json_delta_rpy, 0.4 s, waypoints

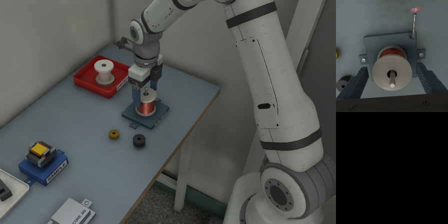R 490 -297 80, 0 0 -100, -20 -98 0, 80. Base. Camera 188 480 821, 20 -69 -70, -94 -33 5

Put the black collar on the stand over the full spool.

{"arm": {"position": {"x": -8.6, "y": 33.8, "z": 61.0}, "grip": 0.48}, "base": {"forward": 0.1, "left": 0.0, "turn_left": 0.0}}
